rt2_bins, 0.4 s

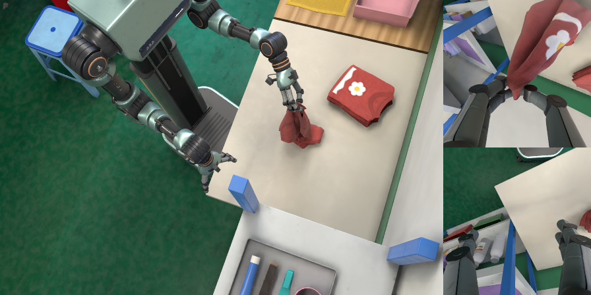R 450 -225 224, 18 0 -98, 0 100 0, 126, tips 0 -75 146, 12 74 147, -12 74 147. L 538 127 291, 70 -35 -63, -5 85 -53, 0, tips 0 6 143, 12 -7 145, -12 -8 145. Base. Camera 875 -342 1695, -31 13 -94, 76 63 -16

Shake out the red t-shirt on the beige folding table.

0 128 128 128 128 128 128 0 128 128 128 128 128 128 128 128 128 87 128 85 124 138 133 255 128 128 128 128 128 128 128 128 128 128 128 128
